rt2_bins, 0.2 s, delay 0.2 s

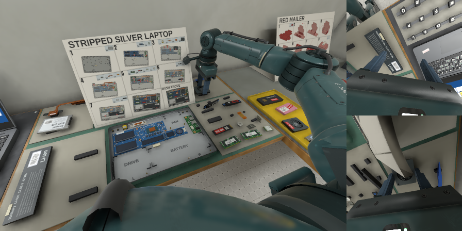R 571 -341 35, 0 0 -100, 100 -10 0, 55. L 369 368 110, 0 0 -100, 60 80 0, 92. Base. Head -20 46. Camera 105 -28 406, 65 -24 -72, -34 -94 0

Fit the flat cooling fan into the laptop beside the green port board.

0 94 134 135 128 128 132 154 128 128 128 128 128 128 41 128 128 128 128 128
